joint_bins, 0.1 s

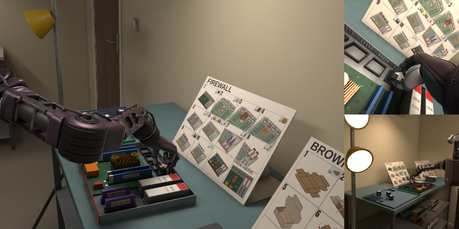R joints 111 107 -123 117 44 -63 67, 350 -495 45, 1 -1 -100, 73 -68 1, 23, tips 12 20 104, 20 55 106, 5 56 105, -9 36 47, -18 35 43. Torso joints 644. Base. Camera -485 -886 554, 86 38 -34, 42 -91 4

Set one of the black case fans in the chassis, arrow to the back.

128 128 128 128 128 128 128 27 127 119 131 128 133 130 129 131 130 128 128 128 128 128 128 128 128 128 128
